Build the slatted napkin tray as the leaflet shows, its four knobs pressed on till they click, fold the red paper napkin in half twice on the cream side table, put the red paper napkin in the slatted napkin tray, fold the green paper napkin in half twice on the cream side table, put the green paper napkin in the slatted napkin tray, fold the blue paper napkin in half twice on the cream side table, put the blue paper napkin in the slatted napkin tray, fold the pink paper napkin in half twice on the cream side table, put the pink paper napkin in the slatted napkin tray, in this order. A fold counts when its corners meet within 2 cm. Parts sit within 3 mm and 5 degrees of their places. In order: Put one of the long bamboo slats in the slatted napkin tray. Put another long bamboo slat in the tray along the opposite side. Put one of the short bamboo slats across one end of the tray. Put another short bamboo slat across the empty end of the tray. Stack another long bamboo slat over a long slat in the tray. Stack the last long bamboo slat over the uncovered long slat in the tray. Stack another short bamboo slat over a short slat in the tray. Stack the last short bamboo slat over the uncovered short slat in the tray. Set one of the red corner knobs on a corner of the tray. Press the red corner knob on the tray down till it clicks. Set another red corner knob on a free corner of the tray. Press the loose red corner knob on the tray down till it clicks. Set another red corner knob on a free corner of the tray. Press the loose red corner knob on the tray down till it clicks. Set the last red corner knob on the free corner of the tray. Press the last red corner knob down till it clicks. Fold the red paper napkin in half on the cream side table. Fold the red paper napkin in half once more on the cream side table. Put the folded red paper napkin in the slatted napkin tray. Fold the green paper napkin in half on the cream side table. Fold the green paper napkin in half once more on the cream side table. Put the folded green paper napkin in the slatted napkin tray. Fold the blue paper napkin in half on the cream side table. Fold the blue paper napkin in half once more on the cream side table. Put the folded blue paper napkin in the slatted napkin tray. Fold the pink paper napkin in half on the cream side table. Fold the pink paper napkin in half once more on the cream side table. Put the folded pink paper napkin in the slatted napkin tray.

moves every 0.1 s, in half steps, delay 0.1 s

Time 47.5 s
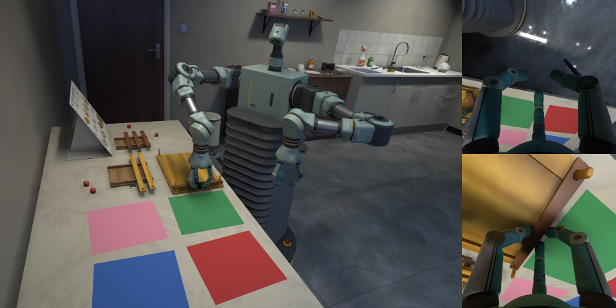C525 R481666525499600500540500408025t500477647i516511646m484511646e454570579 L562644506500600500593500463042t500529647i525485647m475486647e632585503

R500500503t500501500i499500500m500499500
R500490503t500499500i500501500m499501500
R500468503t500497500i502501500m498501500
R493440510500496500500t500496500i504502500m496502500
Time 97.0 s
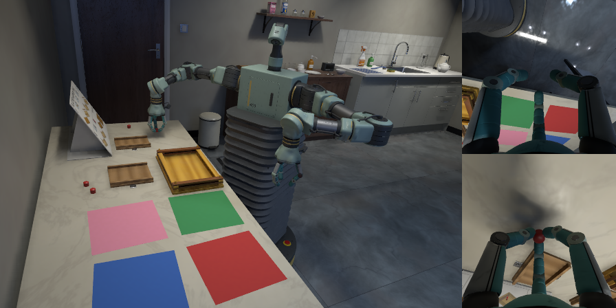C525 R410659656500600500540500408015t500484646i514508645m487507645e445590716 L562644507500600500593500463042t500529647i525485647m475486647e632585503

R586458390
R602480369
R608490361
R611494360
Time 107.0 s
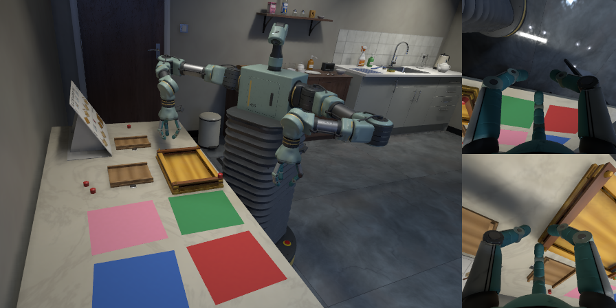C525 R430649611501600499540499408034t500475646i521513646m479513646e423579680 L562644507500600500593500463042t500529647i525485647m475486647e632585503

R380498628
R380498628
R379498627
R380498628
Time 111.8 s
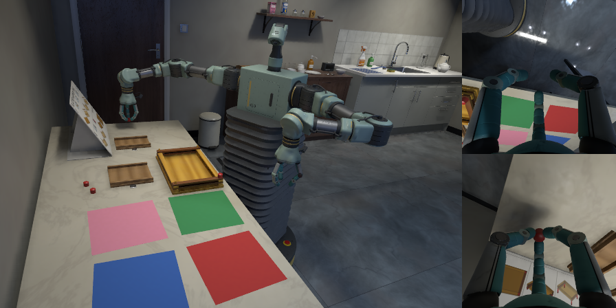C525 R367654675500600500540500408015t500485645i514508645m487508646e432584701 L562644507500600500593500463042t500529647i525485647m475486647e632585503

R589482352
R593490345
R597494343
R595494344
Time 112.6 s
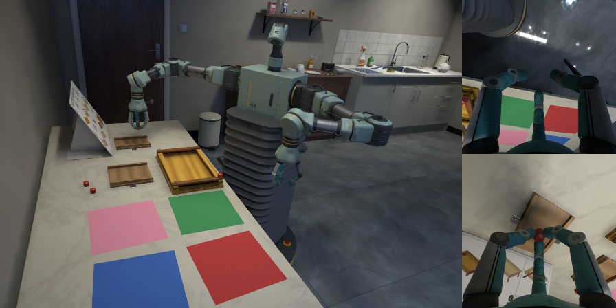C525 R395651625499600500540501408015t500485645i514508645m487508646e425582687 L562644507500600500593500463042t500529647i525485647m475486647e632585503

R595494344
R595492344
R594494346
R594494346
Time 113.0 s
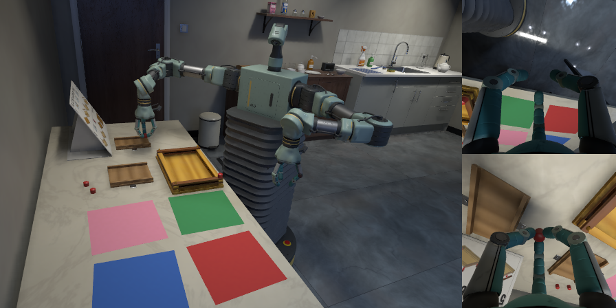C525 R413650596500600500540501408015t500485645i514508645m487508646e419579665 L562644507500600500593500463042t500529647i525485647m475486647e632586503

R593494345e495480339
R594494343
R594494343i492496496m508494495
R595494344
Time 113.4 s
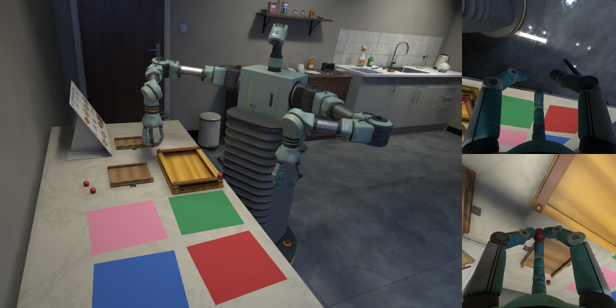C525 R426650573500600500540501408015t500485645i514508645m487508646e419576639 L562644507500600500593500463042t500529647i525485647m475486647e632586503

R594494346
R594494346
R594494346
R593494347
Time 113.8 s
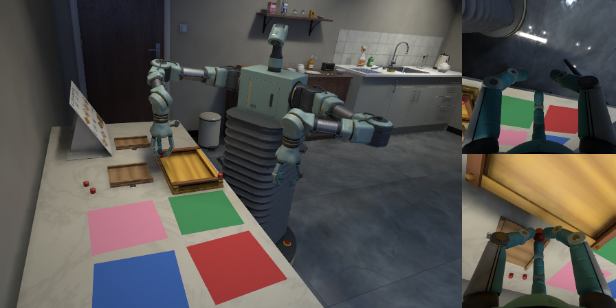C525 R441649547500600501540501408015t500485645i514508645m486507645e427575611 L562644506500600500593500463042t500529647i525485647m475486647e632586503

R589494352
R578494371
R563494398
R542496434
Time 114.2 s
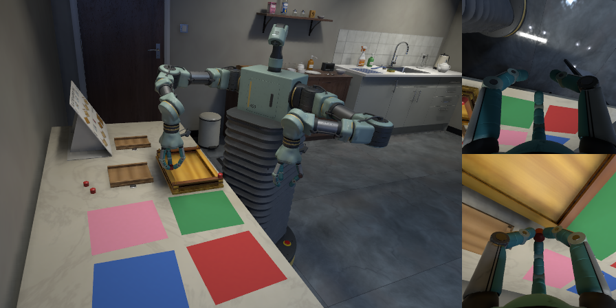C525 R455649523500600501540501408015t500485645i514508645m486507645e442577589 L562645506500600500593500463042t500529647i525485647m475486647e632586503

R521498468
R506498492
hold
hold
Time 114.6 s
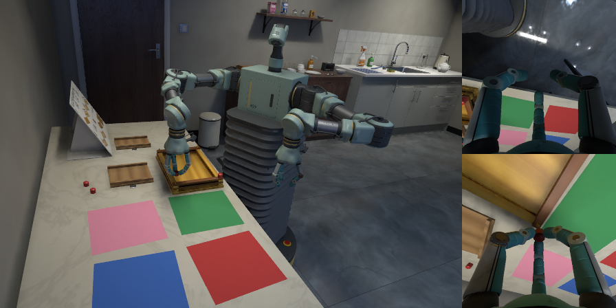C525 R459649517500600500540500408015t500485645i514508645m486507645e446577585 L562644507500600500593500463042t500529647i525485647m475486647e632586503

hold
hold
hold
hold
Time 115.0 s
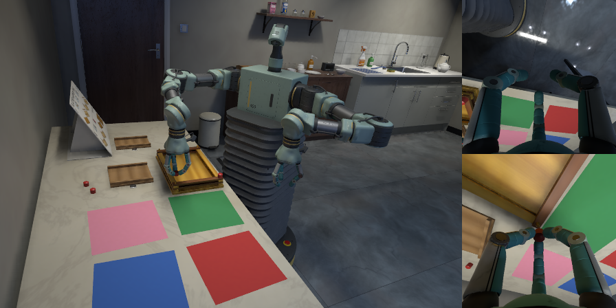C525 R459649517500600500540500408015t500485645i514508645m486507645e446577585 L562644506500600500593500463042t500529647i525485647m475486647e632586503

R497498508
hold
hold
hold
hold
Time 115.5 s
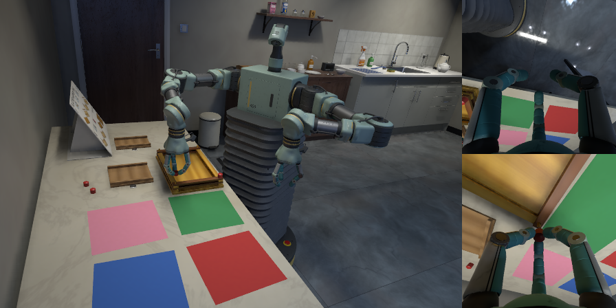C525 R459649517500600500540500408015t500485645i514508645m486507645e445577586 L562644506500600500593500463042t500529647i525485647m475486647e632586503

R500514503
R500530503
R500540503
R500536503
R500528503
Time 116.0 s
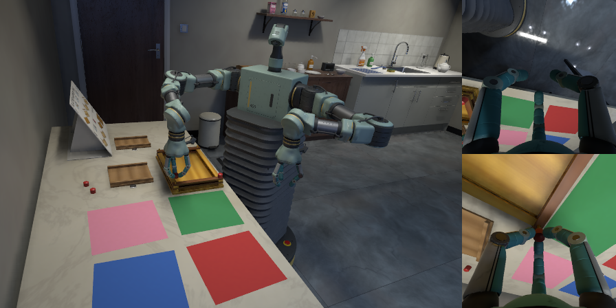C525 R459654517500600500540500408015t500485645i514508645m486507645e446581585 L562644506500600500593500463042t500529647i525485647m475486647e632586503

R499522504t500505498i494496498m507497497
R499514504t500502499i498499499m502499499
R499510504t500499500i501500500m499500500
Rt500498500i502501500m498501500
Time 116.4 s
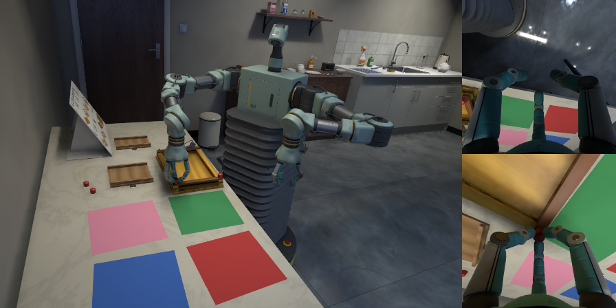C525 R459657517500600500540500408017t500484646i514508646m486508646e446583585 L562644506500600500593500463042t500529647i525485647m475486647e632586503

Rt500498500
hold
R500496503i500500499
hold
hold
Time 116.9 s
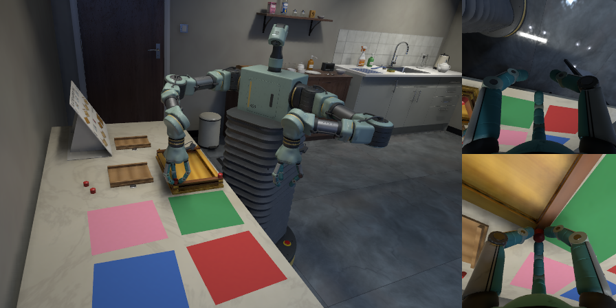C525 R459658517500600500540500408020t500482646i516509645m484509646e446584585 L562644506500600500593500463042t500529647i525485647m475486647e632586503

R500486503
R500476503t500502501i500500502m502499501
R500468503t500503501i499500502m503499501
R499468504t500504501
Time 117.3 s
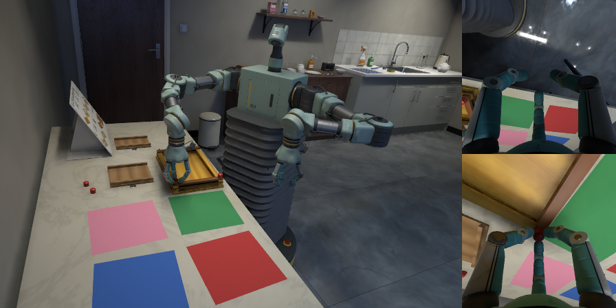C525 R459655517500600500540500408019t500483647i516509646m485508647e446582586 L562644506500600500593500463042t500529647i525485647m475486647e632586503

R499474504t500505500i496498500m504498500
R499482504t500505500i496497500m504497500
Rt500505500i496497500m504497500
R500498503t500505500i496497500m505497500
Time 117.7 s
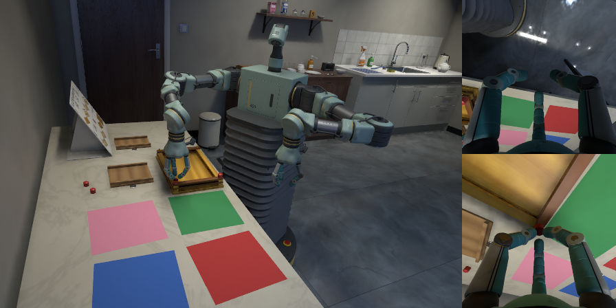C525 R459652517500600500540500408008t500489647i512507647m489506647e445580586 L562644506500600500593500463042t500529647i525485647m475486647e632586503

R500502503t500505500i496498500m505498500
R500504503t500505500i495498500m505498500
R500504503i495498500m505497500
R500504503i495497500m504497499
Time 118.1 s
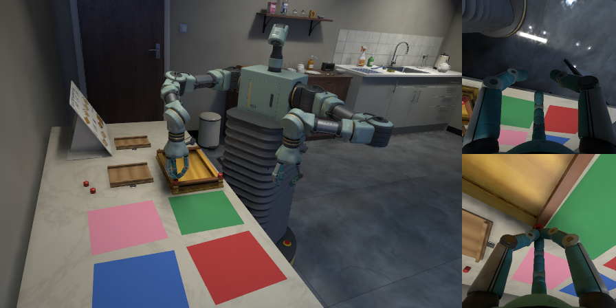C525 R459653517500600500540500408001t500493647i508505647m493505648e446581586 L562644506500600500593500463042t500529647i525485647m475486647e632586503

R500506503t500505498i496497498m505496497
R500508503t500506497i495497497m506496496
R500514503t500507497i494496496m507495496
R499522504
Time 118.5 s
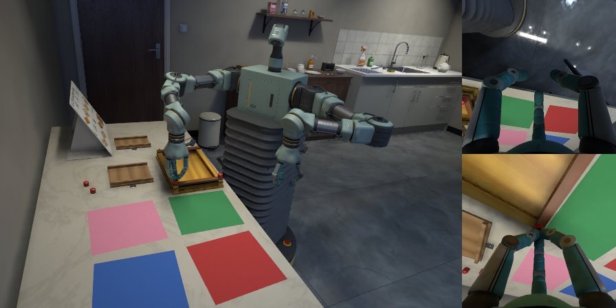C525 R459654517500600500539500408000t500494648i507504647m494504648e446581586 L562644506500600500593500463042t500529647i525485647m475486647e632586503

R501528506
R501532506t500509496i492495495m510494495e506518495
R501534506
R501536506
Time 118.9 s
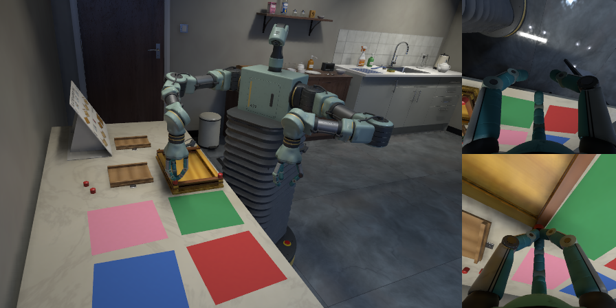C525 R458654517499600499539499408000t500494648i507504647m494504648e446581585 L562644507500600500593500463042t500529647i525485647m475486647e632586503

hold
hold
hold
R501522506 L516500485t500499500i498501500m502501500
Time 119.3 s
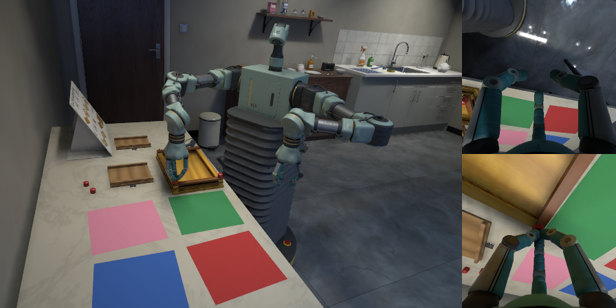C525 R458654517499600499539499408000t500494648i507504647m494504648e446581585 L562644507500600500593500463042t500529647i525485647m475486647e632586502

R501508506 L538500469t500495499i494504498m506504498
R501494506t500502498i497498497m504497497 L571502441t500499500i499501500m501501500
R502478507t500501498i498499498m502498498 L600502422t500496499i495503498m505503498
R500464517t500489499i508504500m491504499 L621502408t500499501i500500501m500500501
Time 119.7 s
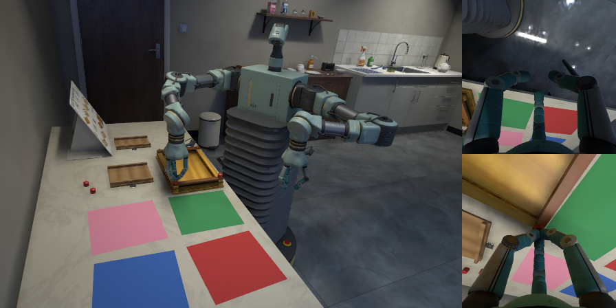C525 R458654517500600500540500408000t500493647i507504647m494504647e446581585 L571645498500600501593500463035t500526646i522487646m478488646e641586507

R497454535t500481500i515509500m484509499 L634502403t500498499i497502499m503502499
R485462578t500481500i517510500m482510500 L637502399t500500501i501499501m499499501
R474474620t500487500 L636504397
R463484654 L634504395
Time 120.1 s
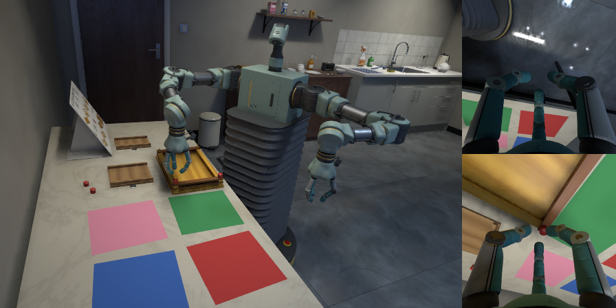C525 R456648529499600500540500408039t500472647i524514646m476514647e439575594 L596646479499600501593501463033t500525647i521488646m479488646e655586516

R461486670 L634504395
R462488676 L634504395
R464486677 L634506395
R464488677 L632506399
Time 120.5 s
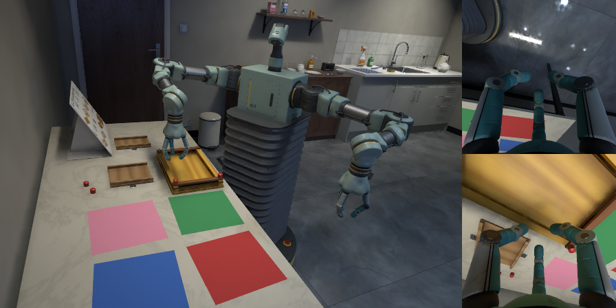C525 R450646558500600499540499408042t500471647i525515646m475514647e425571618 L618648462499600501593501463033t500525647i521487646m479488646e659585520

R462488676 L625506406
R462488673 L600502422
R463488664 L573500442
R470490635 L541500468
